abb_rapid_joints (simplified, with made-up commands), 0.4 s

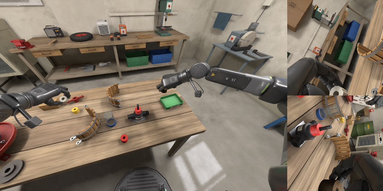R joints 99 55 -99 99 -68 40 106, 541 -171 188, 54 6 -84, -12 99 0, 33, tips 15 22 124, 24 70 125, 7 71 125, -10 42 57, -22 42 52. L joints 128 96 -121 129 60 -41 11, 446 359 236, 46 15 -88, -79 51 -33, 22, tips 15 -27 124, 24 -64 126, 6 -65 125, -10 -43 56, -22 -42 51. Torso joints 273. Base. Head -4 42. Camera 102 -5 585, 70 -6 -71, -8 -100 1
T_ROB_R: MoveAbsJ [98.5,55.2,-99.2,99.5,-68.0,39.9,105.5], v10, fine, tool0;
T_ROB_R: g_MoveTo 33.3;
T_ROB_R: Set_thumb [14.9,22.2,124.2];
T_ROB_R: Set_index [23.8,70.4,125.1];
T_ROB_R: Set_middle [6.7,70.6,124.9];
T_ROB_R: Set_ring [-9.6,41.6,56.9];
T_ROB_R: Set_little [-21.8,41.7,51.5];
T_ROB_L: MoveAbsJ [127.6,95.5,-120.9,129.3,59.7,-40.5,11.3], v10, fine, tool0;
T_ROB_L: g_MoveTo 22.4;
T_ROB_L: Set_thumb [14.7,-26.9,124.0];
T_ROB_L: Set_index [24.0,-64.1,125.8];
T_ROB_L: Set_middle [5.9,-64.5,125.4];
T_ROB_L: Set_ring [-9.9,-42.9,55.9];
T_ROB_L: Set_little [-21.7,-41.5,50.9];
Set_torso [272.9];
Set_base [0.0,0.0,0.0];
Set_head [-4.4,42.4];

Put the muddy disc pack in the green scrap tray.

T_ROB_R: MoveAbsJ [90.8,58.5,-99.3,89.6,-66.0,34.1,97.6], v300, fine, tool0;
T_ROB_R: g_MoveTo 18.6;
T_ROB_R: Set_thumb [16.0,40.1,120.4];
T_ROB_R: Set_index [22.7,61.5,123.2];
T_ROB_R: Set_middle [6.2,63.7,123.0];
T_ROB_R: Set_ring [-10.6,42.5,56.0];
T_ROB_R: Set_little [-21.8,41.6,50.7];
T_ROB_L: MoveAbsJ [127.4,95.5,-121.2,129.3,59.3,-40.2,11.5], v10, fine, tool0;
T_ROB_L: g_MoveTo 7.5;
T_ROB_L: Set_thumb [15.8,-45.9,118.0];
T_ROB_L: Set_index [22.6,-52.2,121.8];
T_ROB_L: Set_middle [5.8,-55.6,122.1];
T_ROB_L: Set_ring [-10.0,-43.2,55.7];
T_ROB_L: Set_little [-21.0,-40.7,51.6];
Set_torso [274.5];
Set_base [-0.1,0.0,0.0];
